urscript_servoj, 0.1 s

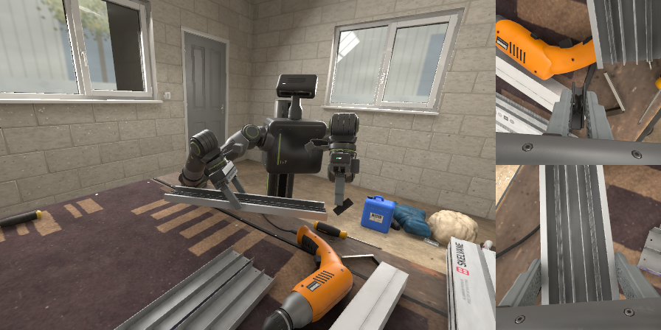R joints 41 51 98 89 -108 -37, 539 -314 921, 17 54 -82, 95 -30 0, 76. L joints 79 -13 63 3 -114 87, 669 -62 975, 38 -11 -92, -76 54 -37, 15. Torso joints 539. Camera 1187 -378 1236, -95 12 -29, 12 99 4
servoj([0.7193, 0.8904, 1.7091, 1.5557, -1.8909, -0.6380]) # right
rq_move(79) # right
servoj([1.3829, -0.2272, 1.0929, 0.0570, -1.9820, 1.5117]) # left
rq_move(220) # left
set_torso([0.539])

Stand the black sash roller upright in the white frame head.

servoj([0.7196, 0.8923, 1.7092, 1.5588, -1.8892, -0.6374]) # right
rq_move(103) # right
servoj([1.4266, -0.2400, 1.0088, 0.3434, -1.9320, 1.7588]) # left
rq_move(255) # left
